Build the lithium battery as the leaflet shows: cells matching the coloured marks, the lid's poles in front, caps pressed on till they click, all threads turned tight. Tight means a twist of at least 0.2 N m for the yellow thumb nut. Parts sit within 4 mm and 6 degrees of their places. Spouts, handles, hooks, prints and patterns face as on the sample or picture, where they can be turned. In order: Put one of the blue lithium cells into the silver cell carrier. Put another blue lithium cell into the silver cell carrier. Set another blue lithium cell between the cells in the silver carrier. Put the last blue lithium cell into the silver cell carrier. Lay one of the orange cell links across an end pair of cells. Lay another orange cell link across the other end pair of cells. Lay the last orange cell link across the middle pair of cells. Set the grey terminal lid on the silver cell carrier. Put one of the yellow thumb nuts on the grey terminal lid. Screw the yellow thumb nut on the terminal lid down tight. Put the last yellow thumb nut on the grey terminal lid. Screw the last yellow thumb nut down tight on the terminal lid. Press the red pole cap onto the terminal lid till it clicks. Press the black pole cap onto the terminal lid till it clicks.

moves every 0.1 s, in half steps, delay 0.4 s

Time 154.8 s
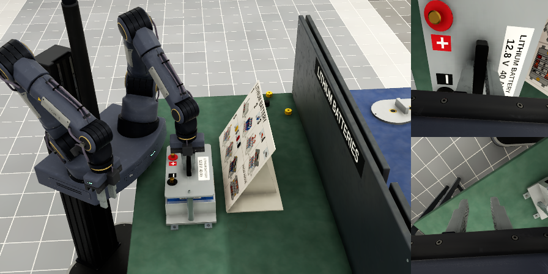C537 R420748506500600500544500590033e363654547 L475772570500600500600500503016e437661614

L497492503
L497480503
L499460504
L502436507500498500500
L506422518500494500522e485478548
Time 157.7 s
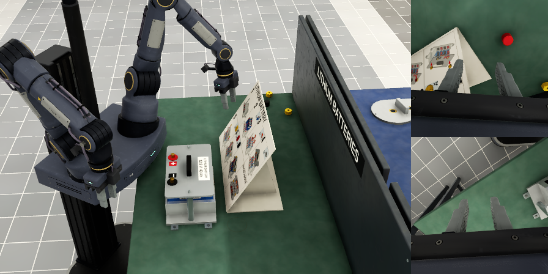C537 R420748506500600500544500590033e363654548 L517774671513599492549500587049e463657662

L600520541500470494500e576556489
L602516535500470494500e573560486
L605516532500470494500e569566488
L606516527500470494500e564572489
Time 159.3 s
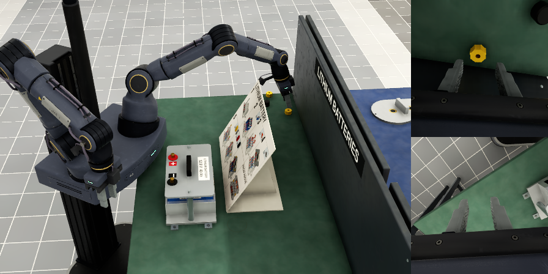C537 R420748506500600500544500590033e363654548 L578793697526597503488500599049e506697657

hold
L498496499
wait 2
L498508499
L500518500
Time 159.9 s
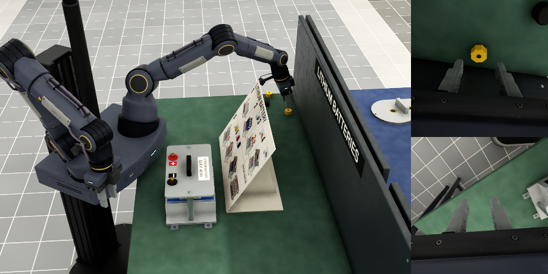C537 R420748506500600500544500590033e363654548 L578793697526597503488500599049e506696657

L503528500
L504534498
L504536498
L502532501
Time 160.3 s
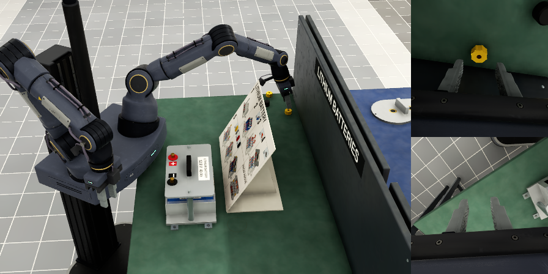C537 R420748506500600500544500590033e363654548 L578794697526597503488500599049e507698657

L502524501
L501518498
hold
hold
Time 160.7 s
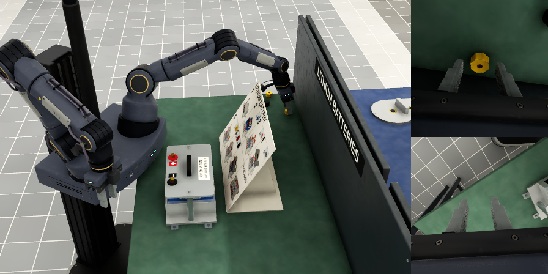C537 R420748506500600500544500590033e363654548 L579802697526597503488500599049e509703658

L497498500500500500460
L497498500500500500460
L499498502500500500460
hold
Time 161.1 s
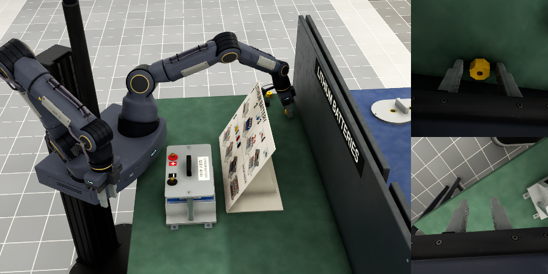C537 R420748506500600500544500590033e363654548 L579805697526597503488500599049e510705658

L497498500
hold
hold
hold
L497498500500500500465
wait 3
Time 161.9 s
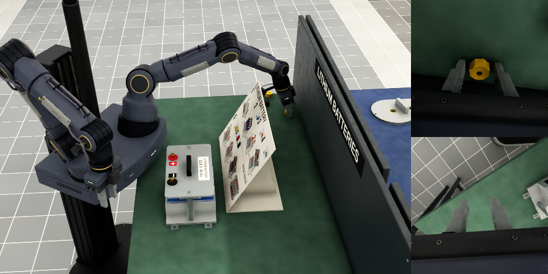C537 R420748506500600500544500590033e363654548 L579805697526597503488500599030e510705659

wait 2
L500486500
L497470500
L493444499
L484424497e477452483
L464416490500502500500
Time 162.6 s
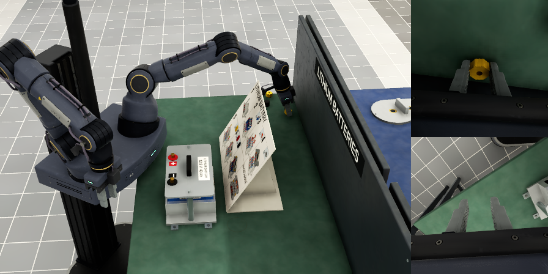C537 R420748506500600500544500590033e363654548 L579804697525597503488500599029e510704658

L438422486
L415442482500504500500
L399464479
L395480478502504501500
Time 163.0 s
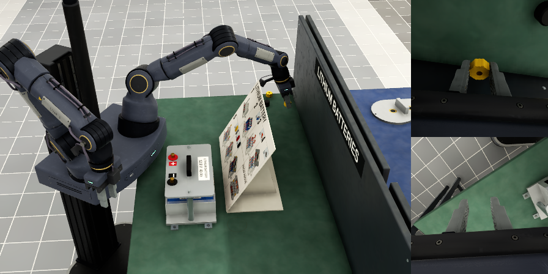C537 R420748506500600500544500590033e363655548 L576790696526597503489500599029e505693656

L393486477500506503500
L392488478499506502500
L390488477500506500500e428444510
L390488474500506500500
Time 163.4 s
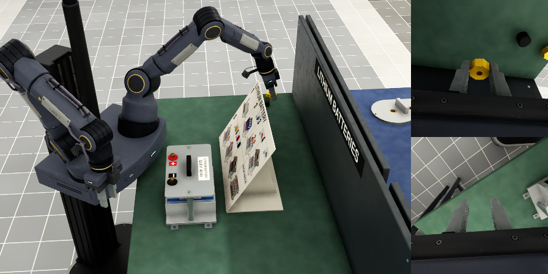C537 R420748506500600500544500590033e363655548 L556781691526596503491500600029e491675654

L391488470
L398486462500504503500
L409486456502506501500
L420486449500506500500
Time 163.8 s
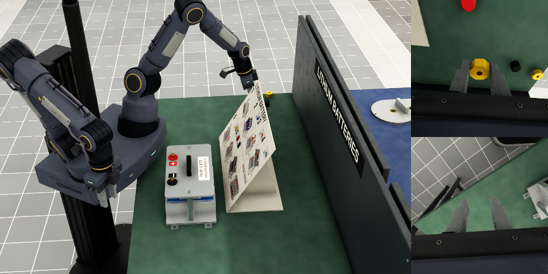C537 R420748506500600500544500590033e363654548 L533778686526596501496500600029e475662657

L432488447499504502500
L442488442499504502500
L446486430500506500500
L450484417
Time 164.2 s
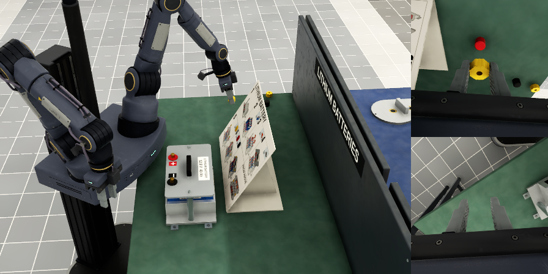C537 R420748506500600500544500590033e363655547 L513776677526596500499500600029e457654659

L456484404500506500500
L465484396500506500500
L474484396500506500500
L476484393499506502500
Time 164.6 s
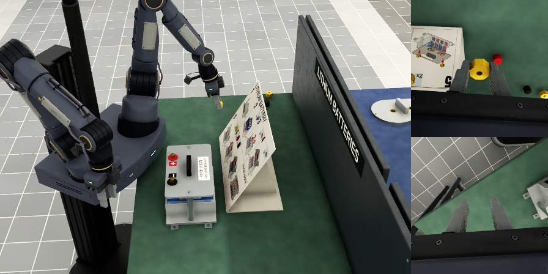C537 R420748506500600500544500590033e363655547 L501773662526597499502500600029e444651650

L479486392497506500500
L480486391497506500500
L480484388499506502500
L480484388499506502500
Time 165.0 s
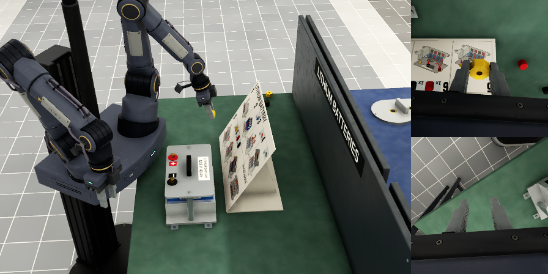C537 R420748506500600500544500590033e363655548 L495770640526597499506499600029e430653633

L479484390497506500500
L479486390497506500500
L479486390499506502500
L479484390499508502500
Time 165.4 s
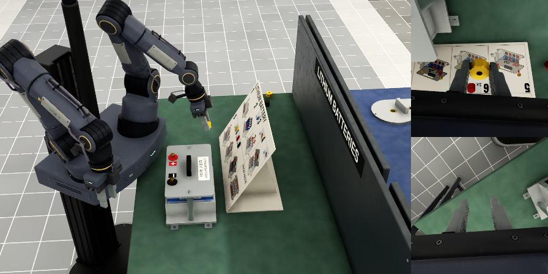C537 R420748506500600500544500590033e363655548 L491767617526597499510499600029e416659620

L481484394
L479486392499506502500e474534462
L479486390499506502500
L479486392497506500500
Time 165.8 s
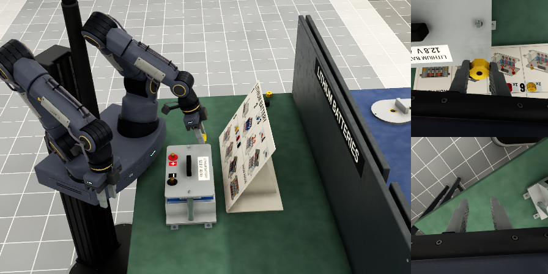C537 R420748506500600500544500590033e363655548 L486764593526597497514499599029e407665612

L479484395498506499500
L481484397500506500500e497534461
L481486399499506502500e503536460
L482490408
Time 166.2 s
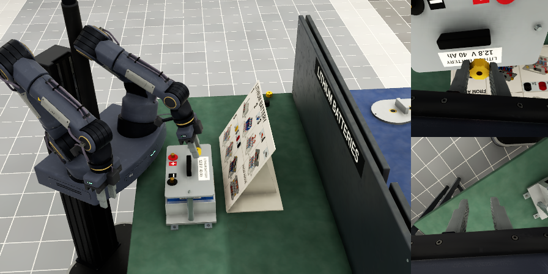C537 R420748506500600500544500590033e363655548 L482761570525597496517500598029e403673604

L486504430
L490518450500502500500
L494524474
L498520490498502499500
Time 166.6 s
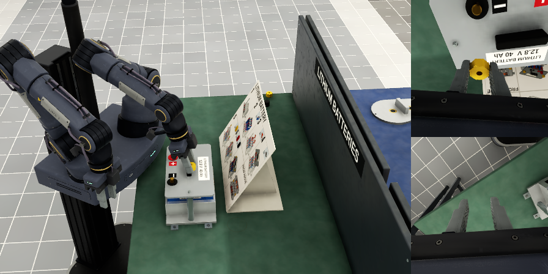C537 R420748506500600500544500590033e363655548 L478758548525597495521499598029e403680596

L499510502
L499504504
hold
hold
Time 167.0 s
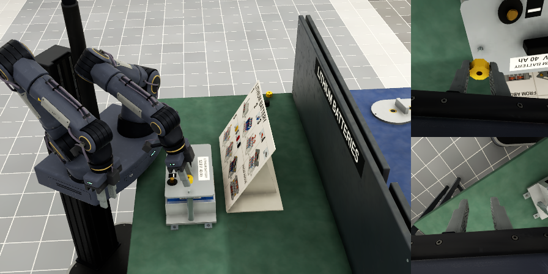C537 R420748506500600500544500590033e363655548 L476762540525597495522499598029e404684592

hold
hold
L500498506
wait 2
L500498503
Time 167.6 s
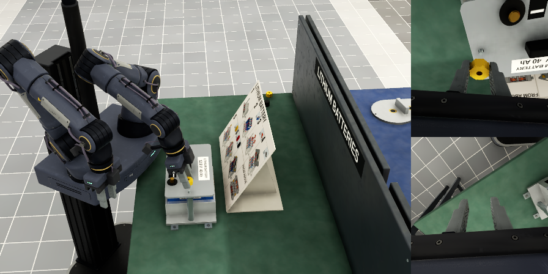C537 R420748506500600500544500590033e363655548 L476763540525597495522500597029e404684592

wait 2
L500508503
L500518503
L500524503
L500524503
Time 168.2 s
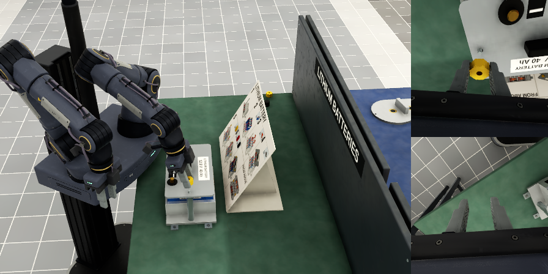C537 R420748506500600500544500590033e363655548 L477763541525597495522499597029e404684592

L497520503
L497514503
L500510503
L500510503
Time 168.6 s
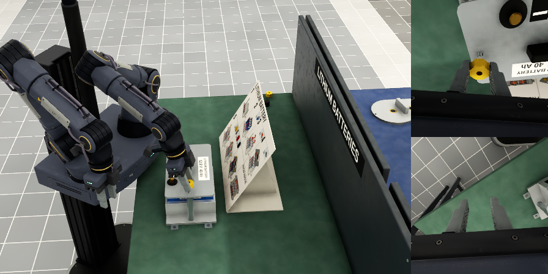C537 R420748506500600500544500590033e363655548 L477768541526597495522499597029e404686591

hold
hold
L500500503500500500510
hold
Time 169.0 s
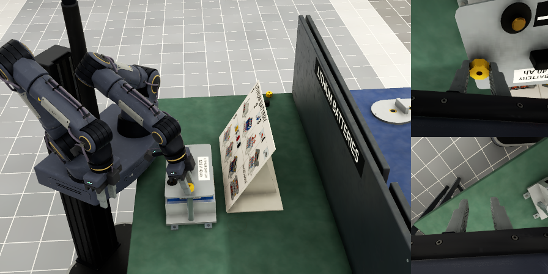C537 R420748506500600500544500590033e363655548 L477771541525597495522500597029e405687590

hold
hold
hold
L497498503502500504500
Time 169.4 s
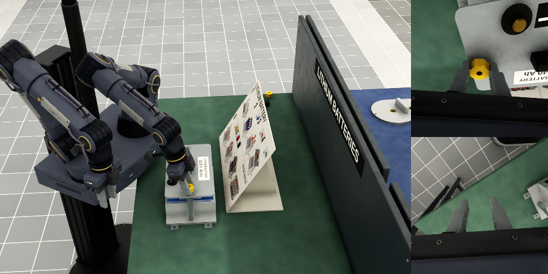C537 R420748506500600500544500590033e363655548 L477771541525597494522500597034e405686590

L497498503502500510500
L500500503503500518500e531494492
L499500504503500524500
L497500503505500525500
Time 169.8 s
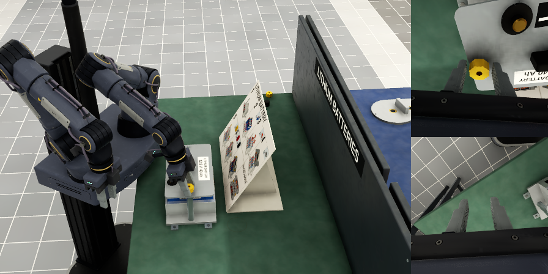C537 R420748506500600500544500590033e363655548 L477771541524597495522499597039e406687590

L496498502506500524500
L497498503504500517500
L499498504502500510500
hold
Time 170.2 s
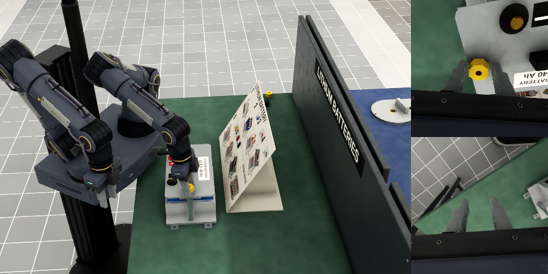C537 R420748506500600500544500590033e363654547 L476771541509600498522500597039e414685588

L499498502499500502500
hold
hold
L500500503500498500500
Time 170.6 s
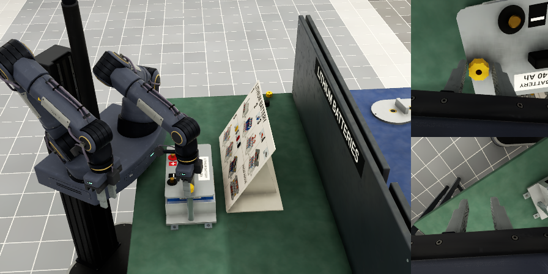C537 R420748506500600500544500590033e363654548 L476771541500600501522499597039e419685587

L499500502500490500500
L499500502500462500500
L499498502500430500500e482520490
L499498504500414500500
L499498504500412500500
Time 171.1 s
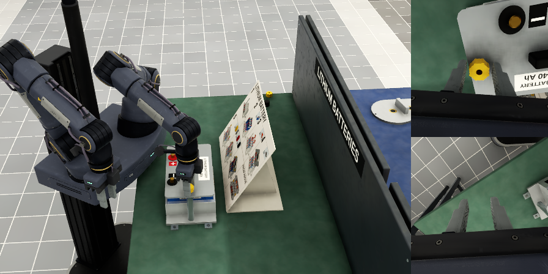C537 R420748506500600500544500590033e363654548 L476771541500600500521500598039e420685587

L500498503500408500500e482526487
L499498502500408500500
L499500502500408500500
L500498503500408500500e484526488
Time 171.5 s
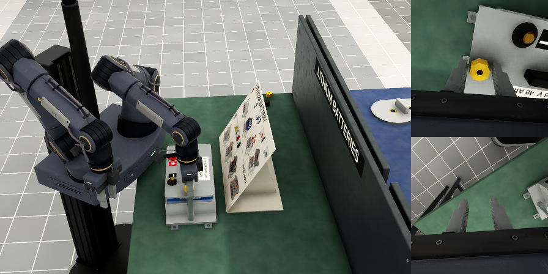C537 R420748506500600500544500590033e363654548 L476771541500600500471500596039e416689585

L500498503500408500500
L497500503501414498461
L497500503500448500500
L500498503
